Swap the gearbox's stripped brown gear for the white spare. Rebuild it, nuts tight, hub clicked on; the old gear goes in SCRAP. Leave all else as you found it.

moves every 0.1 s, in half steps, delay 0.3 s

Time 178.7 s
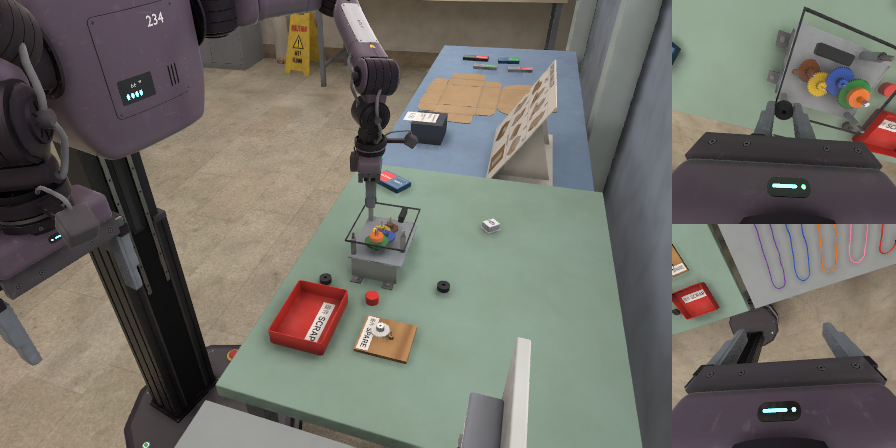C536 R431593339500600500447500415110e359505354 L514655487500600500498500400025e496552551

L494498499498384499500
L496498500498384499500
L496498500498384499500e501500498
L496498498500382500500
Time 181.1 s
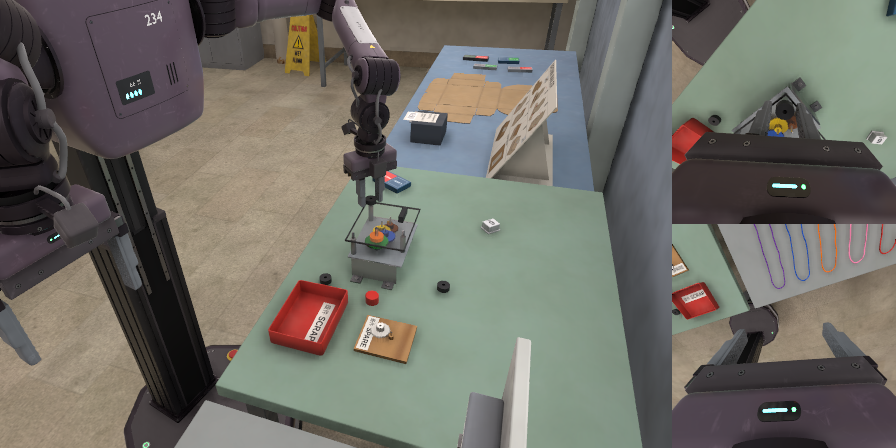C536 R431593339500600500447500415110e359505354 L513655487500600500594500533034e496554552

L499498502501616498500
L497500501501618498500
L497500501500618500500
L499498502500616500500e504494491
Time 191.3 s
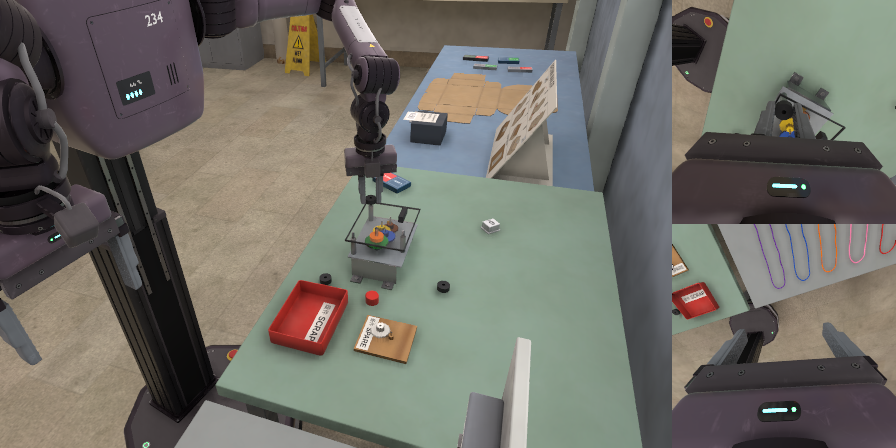C536 R431593339500600500447500415110e359505354 L514655487501600500598499518025e495555552

L498498499498384499500
L498496499500390500500
L497496501500432500500
hold
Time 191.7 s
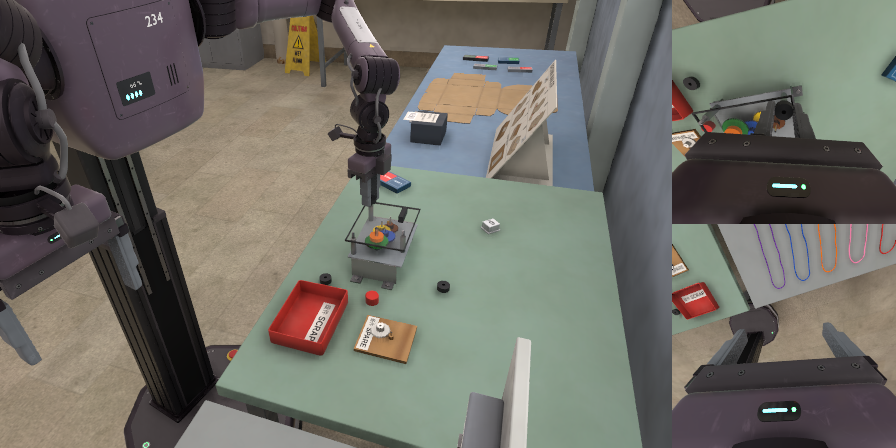C536 R431593339500600500447500415110e359505354 L513655487500600500549500587025e495555552

L498498499498496499500
hold
hold
hold
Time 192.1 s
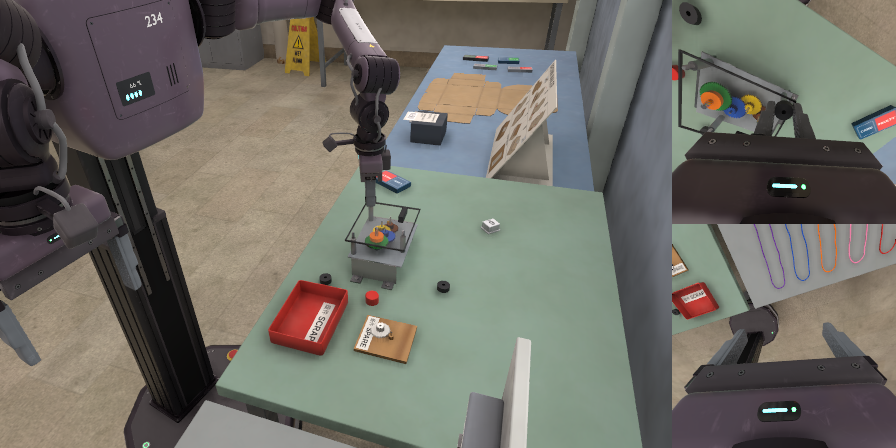C536 R431593339500600500447500415110e359505354 L513654487500600500499500600025e495556552

hold
L499482502e502486501
L500466504500506500500e498486504
L504464524500530500500e487488518
L509474545502558501500e478488529
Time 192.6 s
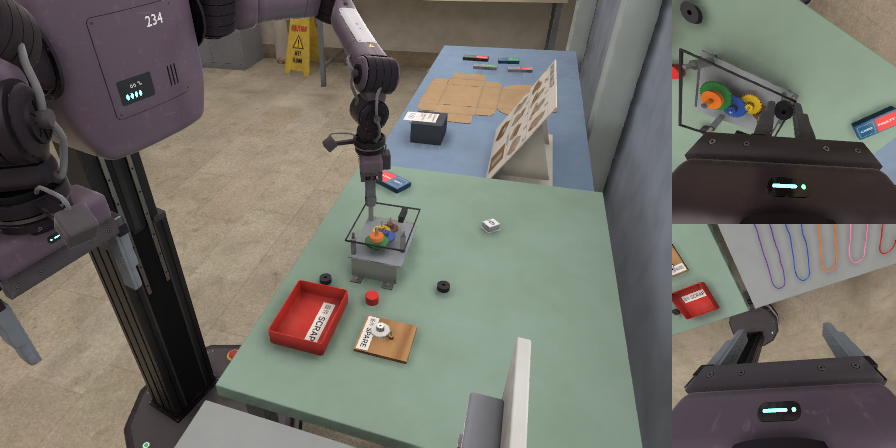C536 R431593339500600500447500415110e359505354 L513654487501600500498500600025e495556553

L513496558500582500500e473492531
L516522562500600500500e475496528
L514544556500606500500
L511558544500608500500
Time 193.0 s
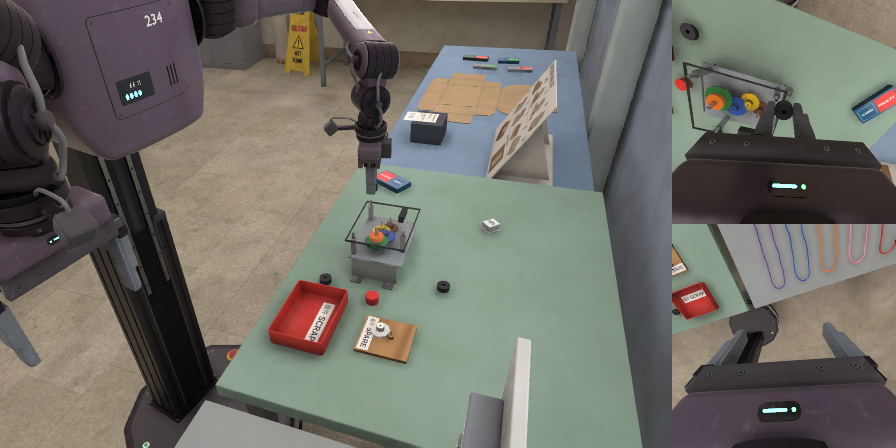C536 R431593339500600500447500415110e359505354 L515648492501600500521500598025e492553557

L508564533501608498500
L506566523501608498500
L503570517501604498500
L501568512498596499500
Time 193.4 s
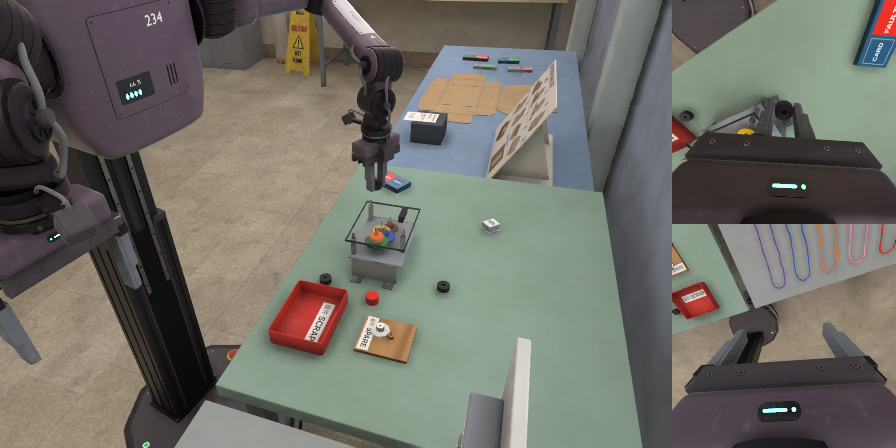C536 R431593339500600500447500415110e359505354 L518656504500600500584501555025e487553562

L498554508500566500500e518514478
L499540502500532500500e518510478
L498526499501512498500e513508484
L497516501499504497513e507506490
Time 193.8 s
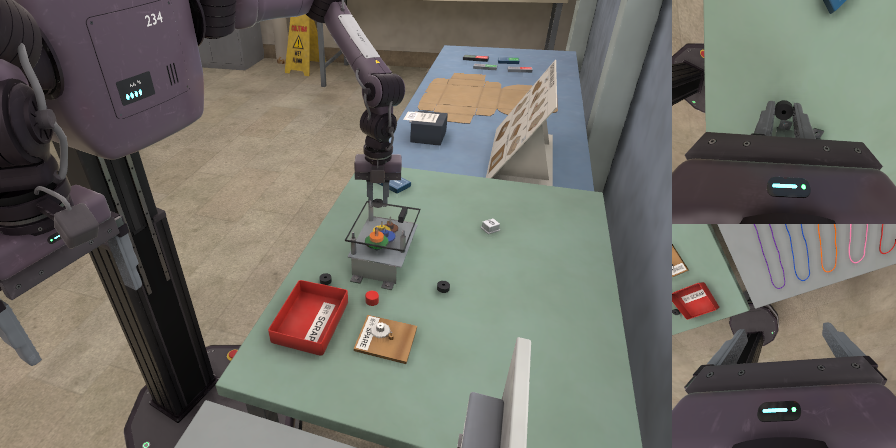C536 R431593339500600500447500415110e359505354 L519672508500600500598500481025e490557559

L497508501498500499500
hold
hold
hold
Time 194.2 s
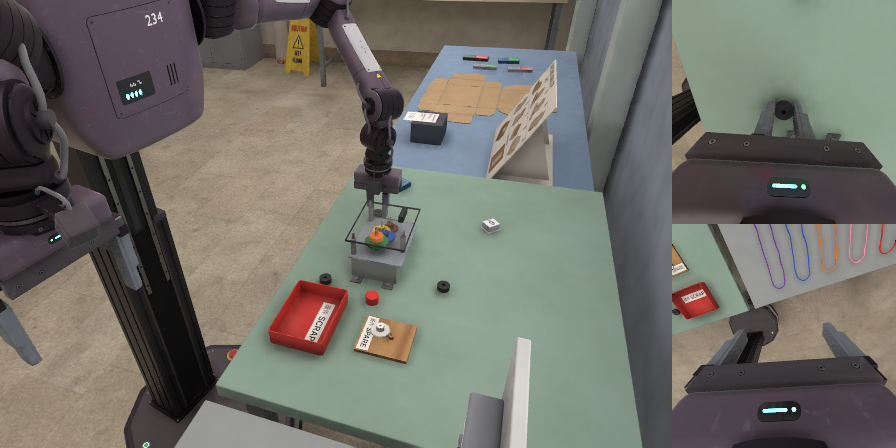C536 R431593339500600500447500415110e359505354 L519679508500600500594500466025e492558556

hold
hold
hold
L497480501500500500486
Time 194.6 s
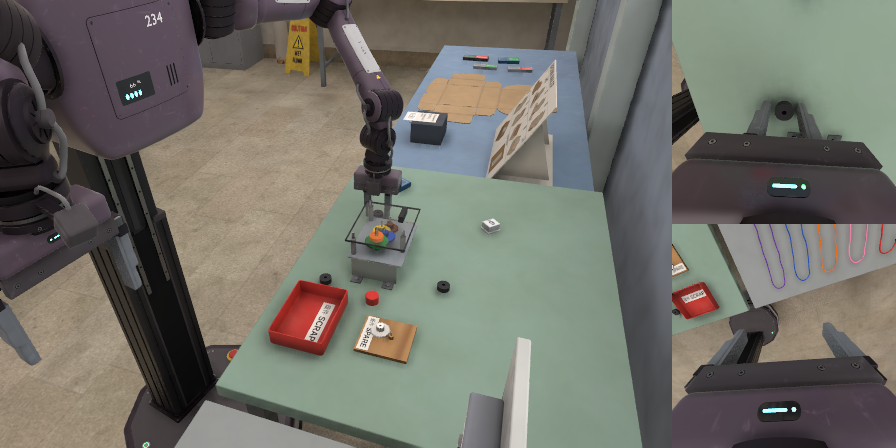C536 R431593339500600500447500415110e359505354 L519679508500600500594500466038e492558556

L498460499
L502434492
L503416481
L507410463
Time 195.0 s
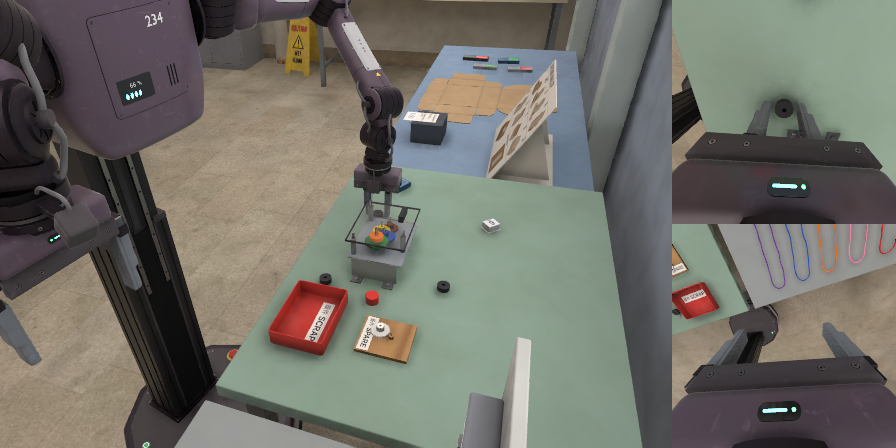C536 R431593339500600500447500415110e359505354 L519676508500600500594500467038e492558557

L514416445
L518426428
L521438419
L524450412
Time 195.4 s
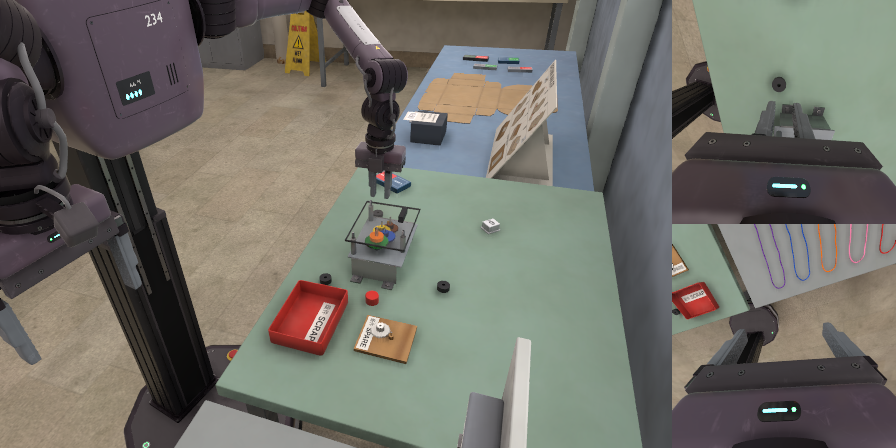C536 R431593339500600500447500415110e359505354 L521659502501600499594499467024e489554560

L524464407e553488417
L520486416e546492418
L516504432e534504428
L509516460e519514454
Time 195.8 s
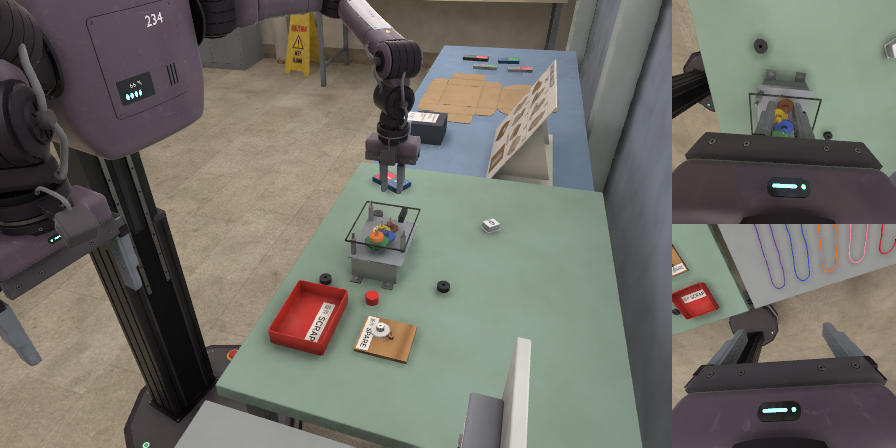C536 R431593339500600500447500415110e359505354 L526646483500600500594500467024e497553550

L504520484e510514471
L498514499e505508485
L499504502
hold
